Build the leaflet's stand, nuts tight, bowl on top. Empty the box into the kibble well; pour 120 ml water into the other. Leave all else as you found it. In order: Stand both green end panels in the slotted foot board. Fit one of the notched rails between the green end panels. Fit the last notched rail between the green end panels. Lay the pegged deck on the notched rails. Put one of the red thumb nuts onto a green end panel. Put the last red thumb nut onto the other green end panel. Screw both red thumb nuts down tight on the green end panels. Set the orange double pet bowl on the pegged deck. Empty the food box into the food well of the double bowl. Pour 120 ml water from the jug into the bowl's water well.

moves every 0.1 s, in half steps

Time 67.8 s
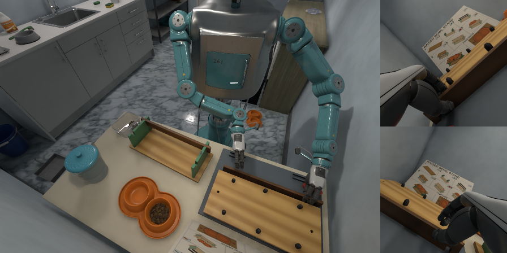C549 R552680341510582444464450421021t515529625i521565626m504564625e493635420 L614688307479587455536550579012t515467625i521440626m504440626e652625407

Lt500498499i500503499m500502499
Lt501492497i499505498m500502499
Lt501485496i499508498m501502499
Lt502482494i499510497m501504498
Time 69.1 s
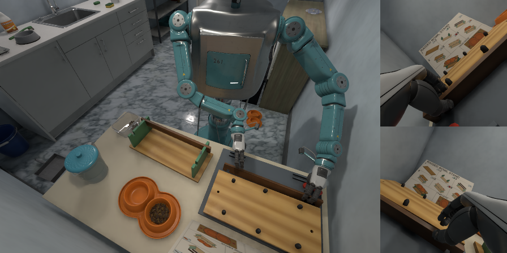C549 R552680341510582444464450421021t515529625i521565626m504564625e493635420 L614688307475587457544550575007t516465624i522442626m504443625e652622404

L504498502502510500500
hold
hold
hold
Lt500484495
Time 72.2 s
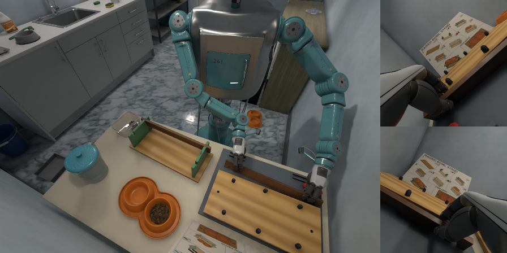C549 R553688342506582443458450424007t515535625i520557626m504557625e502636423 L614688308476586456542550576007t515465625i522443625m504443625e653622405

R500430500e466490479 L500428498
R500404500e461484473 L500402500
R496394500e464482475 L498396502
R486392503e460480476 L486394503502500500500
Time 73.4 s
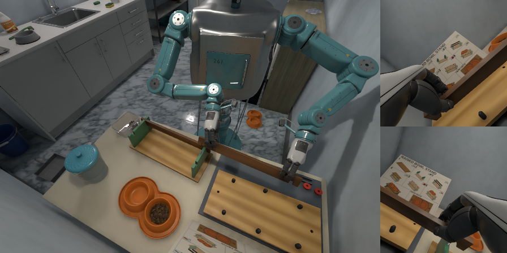C549 R518653352512588453455463419007t515535625i520557626m504557625e456629423 L579654318482593468545537581007t515465625i522443625m505442625e657600394

R392500530512500495500e403476555 L392498528510500495500
R392500530512500495500e407468559 L392500530510500495500
R392498528512502495500e412462564 L392500528512500495500
R392498528512502495500e418454568 L392500528511502493500
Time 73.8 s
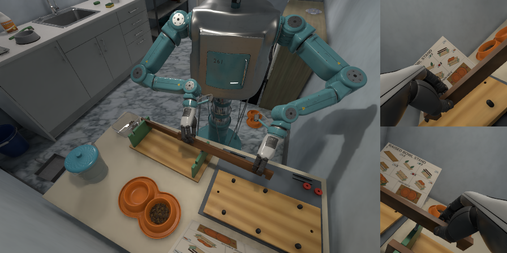C549 R495653358515591461453471416007t515535625i520557626m504557625e436622436 L556654324486596476546528584007t515465625i522443625m505442625e642604383

R392500530512500495500e422446574 L392500530509502493500
R392500530509500493500e429440577 L394500530510500495500
R394500530509500493500e439436576 L394498528512500495500
R392498530512500495500 L392498530511500493500
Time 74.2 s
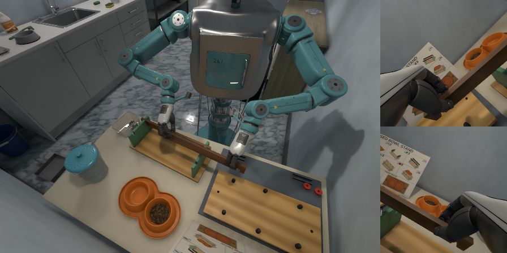C549 R472653365520593468452480414007t515535625i520557626m504557625e421610452 L533654330490598484548519586007t515465625i522443625m505442625e621607376

R392498530512500495500 L392498530509500493500e392498484
R392500530512502495500 L392500530510500495500e391494492
R392500528512502495500 L392500530512502495500e390494500
R394500528510500495500 L394500528512502495500e388492510
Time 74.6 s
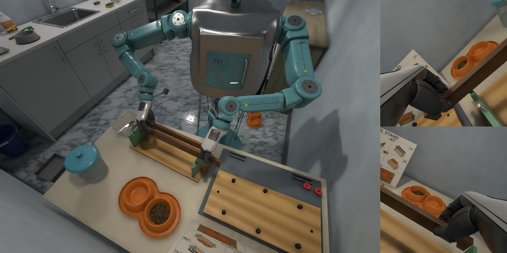C549 R449653372523594476451490413007t515535625i520557626m504557625e413596467 L510654337495600492549510587007t515465625i522443625m505442625e597606374

R400504527510500495500 L400504527510500495500e393492518
R428520521508500495500 L428520521506500497500e420500522
R459534512 L459536512
R484526503 L484528503502500500500
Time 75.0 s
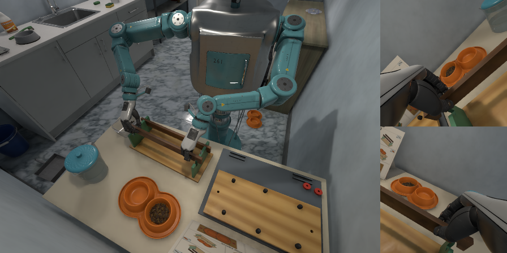C549 R433657376526594481451496413007t515535625i520557626m504557625e412590473 L494658342497600497549504587007t515465625i522443625m505442625e580606378

R496512502
hold
hold
hold
hold
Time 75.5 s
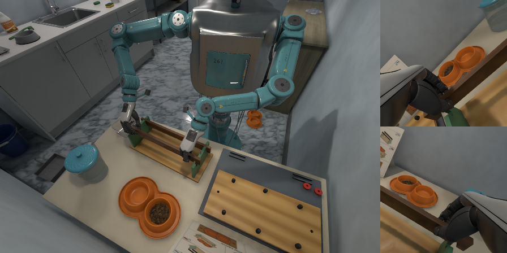C549 R432659376526595481451496413007t515535625i520557626m504557625e412590473 L493659342498600498549503587007t515465625i522443625m505442625e579607378

hold
L502500498
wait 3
R500502500502500500500t501517494i500489496 L502502500
R498506498 L502506500
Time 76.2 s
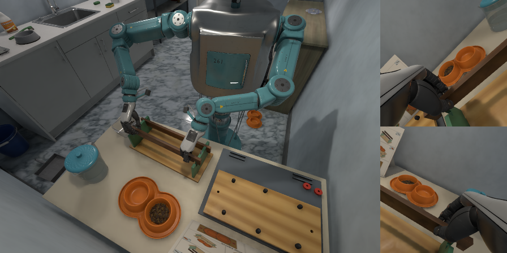C549 R433659376526595482451497413007t515535625i521557626m504557625e412590473 L494660342498600498549503587007t515465625i522443625m505442625e579607378

R498510498502500498500 L502508500502500498500
R498512500 L500508500
R498512500 L500510500
R500510500 L500512500
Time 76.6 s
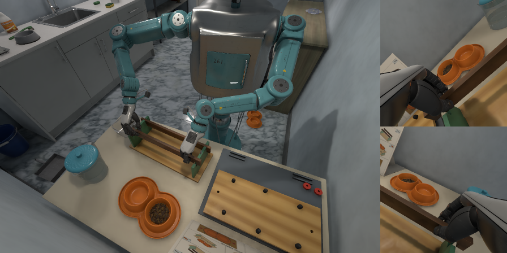C549 R432662376527595482451498413007t515535625i521557626m504558625e412591472 L494662342498600499549502587007t515465625i522443625m505442625e578607379

R500510500 L502512500
R500512500 L502512502
R500512502 L500512500
R500510502 L500512500
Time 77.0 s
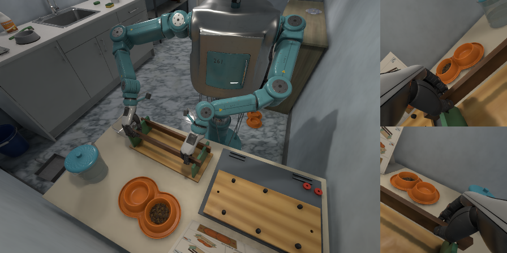C549 R432664376527595482451498413007t515535625i521557626m504558625e413593472 L494664342499600499549502587007t515465625i522443625m505442625e578609379

R498510500 L500512500
R500512500 L500512500
R500512500 L500510500
R500510500 L500510500
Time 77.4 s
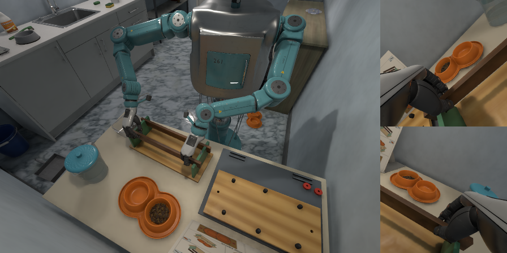C549 R432667376527595482451497413007t515535625i521557626m504558625e413594471 L494667342499600499549502587007t515465625i522443625m505442625e578610380

R500510500 L500512500
R500512500 L500512500
R500512500 L500512500
R500510500 L500510500
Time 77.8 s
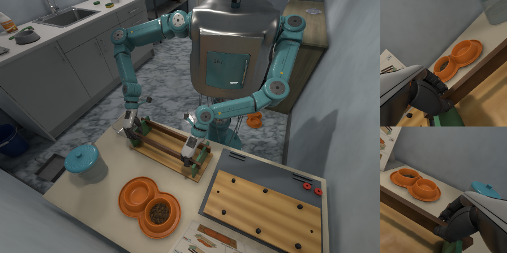C549 R432669376527595482451498413007t515535625i521557626m504558625e413595471 L494670342499600499549502587007t515465625i522443625m505442625e577611381

R500510500 L500510500
R500510500 L500510500
R500510500 L500510500
R500508500 L500508500
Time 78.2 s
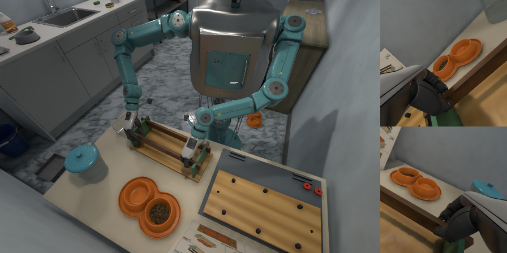C549 R432671376527595482451497413007t515535625i521557626m504558625e413596470 L494671342498600498549502587007t515465624i522443625m505442625e577612382

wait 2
Rt501509497i500494498m500497499 Lt501490497i499505498m500502499
R500504502t500501500i500499500m500499500 L502504500t500499500i500501500m500501500
R500502500t500499500i500501500m500501500 L502502500t500501500i500499500m500499500
Rt500499500i500502500m500502500 Lt500502500i500499500m500498500
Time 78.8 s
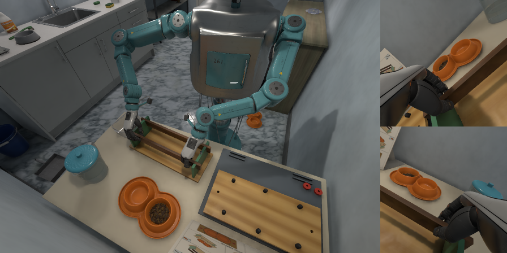C549 R432671376527595482451497413010t515533625i521558626m504558625e413596470 L494671342498600498549502587010t515466625i522442626m504441626e577612382

R500500500t500498500i500502500m500503500 L500500500t500502500i500498500m500498500
R500494502t500498500i500503500m500503500 L500494502t500502500i500497500m500497500
R500472500t500494500i500507500m500506500 L500470502t500505500i500493500m500494500
R500448500t500496500i500505500 L500446500i500495500m500495500e506472483
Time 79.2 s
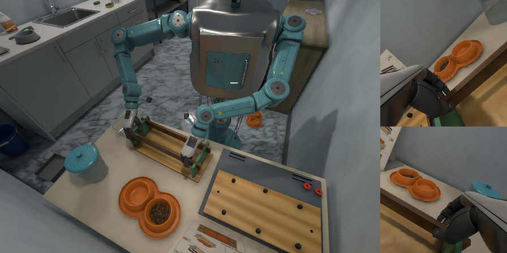C549 R432667376527595482451497413019t515530625i521564626m504564625e413595471 L494667342498600499549502587018t515470625i522437626m504436625e578611381

R500432500 L500430500e506458477
R500432500 L500430500i499499500e504450476
R500456500 L500456500e502464484
R500484500 L500484500
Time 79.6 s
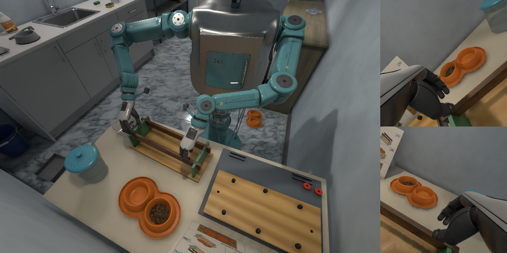C549 R432656376527595482451497413022t515528625i521565626m504566625e412589474 L494656342499600498549502587022t515472625i521435626m504435626e579602376

R500498500
hold
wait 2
L498500500
hold
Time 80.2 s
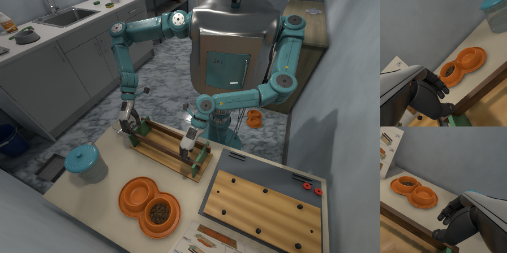C549 R432656376527595482451497413022t515528625i521565626m504566625e412589474 L494656342499600499549502587022t515472625i521435626m504435626e579602376

hold
hold
B503503495
B512510481
L500502500 B523518464
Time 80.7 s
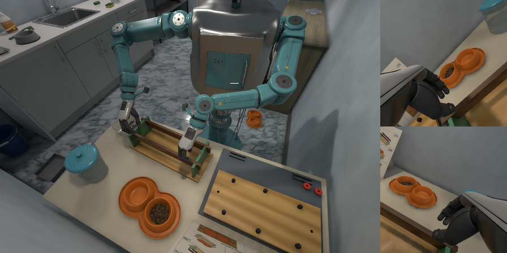C549 R431656377527594481449497414022t515528625i521565626m504566625e414589475 L492655341499600498551502586022t515472625i521435626m504435626e578602373

B532523451
B535525447
B531523452
B522517465
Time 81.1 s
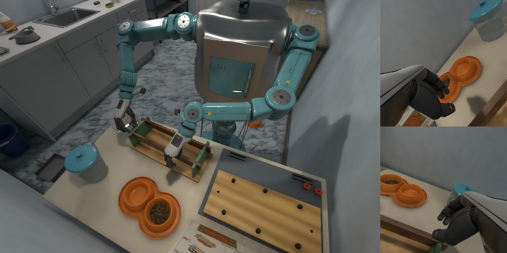C549 R425656379524595478437497423022t515528625i521565626m504566625e422589479 L479656334498600499563502577022t515472625i521435626m504435626e569602354

L500498502 B510507484
hold
hold
hold
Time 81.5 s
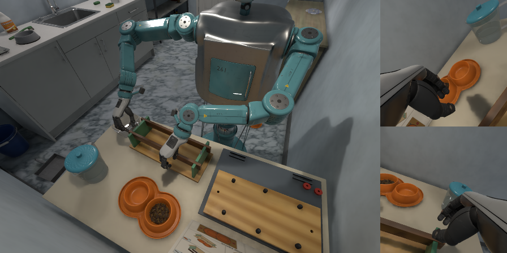C549 R423656380523595477434497425022t515528625i521565626m504566625e423589479 L476656334498600499566502575022t515472625i521435626m504435626e567602350

hold
hold
hold
hold
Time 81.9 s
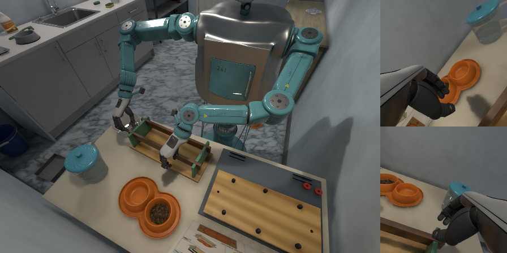C549 R423656380523595477434497425022t515528625i521565626m504566625e423589479 L476656334498600499565502576022t515472625i521435626m504435626e567602351

Le501522508
Le502544518
Le500554526
L500500500e497552530
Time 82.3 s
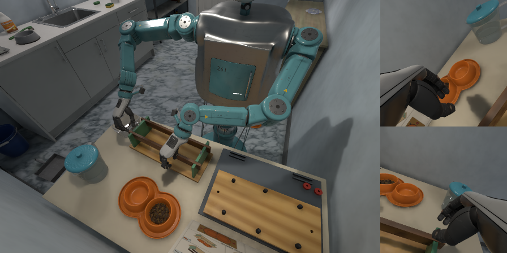C549 R424656380523595477434497425022t515528625i521565626m504566625e423589479 L476656334498600499566502575022t515472625i521435626m504435626e567610354

Le495550535
Le492548539
Le490544541
Le486540545
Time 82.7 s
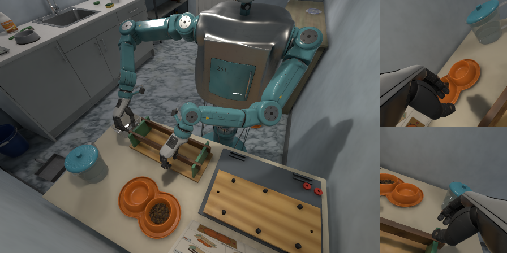C549 R424656380523595477434497425022t515528625i521565626m504566625e423589479 L476656334498600499566502575022t515472625i521435626m504435626e565620362

Le484534546
hold
hold
hold
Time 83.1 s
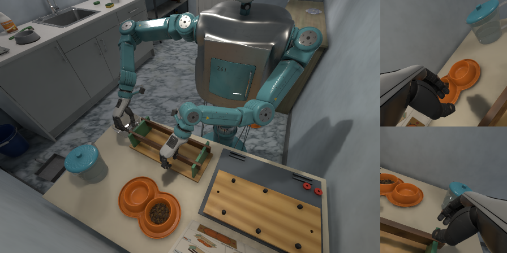C549 R423656380523595477434497425022t515528625i521565626m504566625e423589479 L476656334498600499566502575022t515472625i521435626m504435626e563624368

R529500485500494502500t500498500i500502500m500502500 L528498481t500503500i500497500m500497500e526504479
R561498470500486504500t500494500i500506500m500506500 L557498463500498500500t500506500i500494500m500494500e558502454
R584498458503480508500 L580500450e577502447
R594498455503478508500 L589500445e582508456
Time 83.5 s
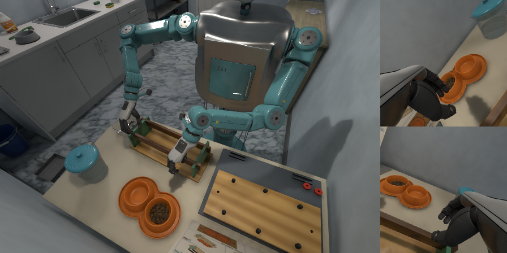C549 R434656375522595480441496419031t515524625i521570626m504570625e423593474 L487656327498600499565502576032t515477625i521430626m504430626e574625360

R598498455503476508500 L591498443500498500500e581510468
R600498455503476508500 L593498443
R600498453503476508500 L593498443502498498500
R598500453503478508500 L593500441502498498500e569508488
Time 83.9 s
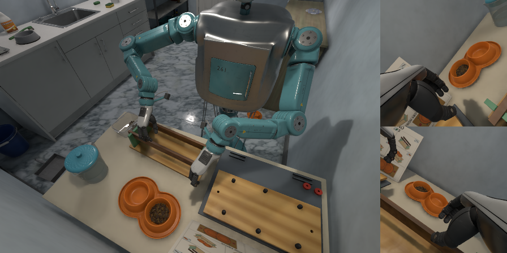C549 R456655365519597485457495410034t515523625i521571626m504572625e424603460 L507655315498600499564502577034t515478625i521429626m504429626e591627354

R598498453503478508500 L591500441
R598498453501476508500 L591498443500498500500
R598498453501476508500e530524413 L593498443500496500500
R598498453503476508500e536518410 L593500441
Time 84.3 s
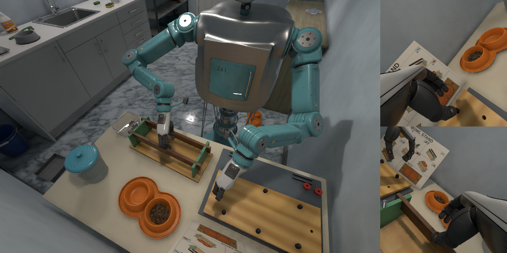C549 R477655355515598490473494404034t515523625i521571626m504572625e430610442 L527655303498600499563502578034t515478625i521429626m504429626e606627353

R598498453503478508500e544516412 L591498441500498498500
R598498455503478508500e550512413 L591498443500498498500
R598498455503476508500e554508417 L593498443
R600498455503476506500e561504418 L593500441500498500500
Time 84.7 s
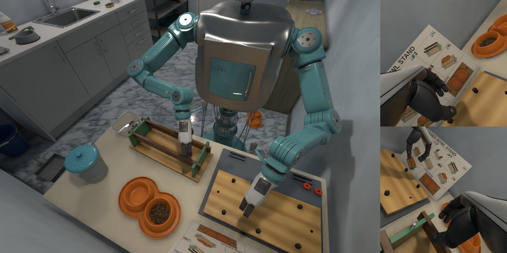C549 R498655345511599495491496401034t515523625i521571626m504572625e441613423 L547655291499600499562501579034t515478625i521429626m504429626e619623352

R600498453501478506500e565500422 L593498441500496500500
R598498453501478508500 L591498443
R598498455503476508500 L591498443500498498500
R598500455503476508500 L591500443
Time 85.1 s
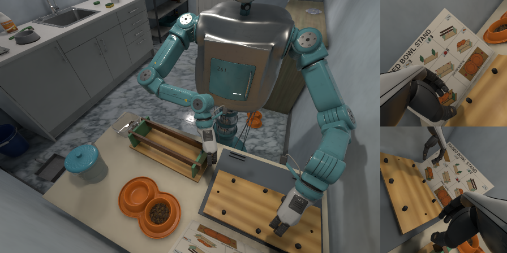C549 R519654335506600498508498400034t515523625i521571626m504572625e456612406 L567654278500600499560501580034t515478625i521429626m504429626e628619351

R596508455501478506500 L591508443500498500500
R592520457501478506500e586490454 L587522446500496500500
R575548465501482506500e577498469 L570548455
R556572475500488504500e562500480 L551570467
